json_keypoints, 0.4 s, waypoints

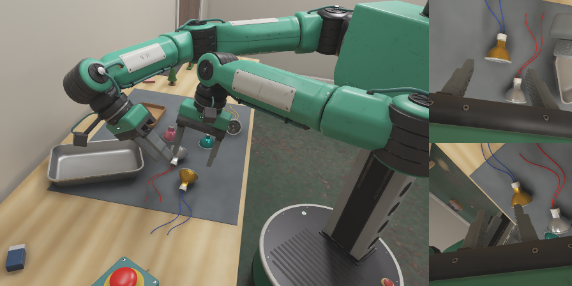R 676 -184 111, -51 45 -73, 10 -81 -58, 38. L 594 -179 86, 23 -1 -97, 65 -74 16, 74. Camera 941 302 538, -53 -63 -57, -80 59 10
{"right": {"points": [736.6, -239.0, 198.8, 672.6, -161.0, 127.7, 678.7, -207.9, 94.4]}, "left": {"points": [567.1, -177.7, 202.5, 624.8, -214.1, 93.1, 563.7, -144.2, 78.1]}}

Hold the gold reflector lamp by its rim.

{"right": {"points": [735.9, -236.2, 192.7, 670.7, -158.3, 122.6, 677.0, -204.8, 88.9]}, "left": {"points": [566.4, -178.7, 196.4, 625.3, -214.6, 87.5, 563.5, -145.4, 71.9]}}
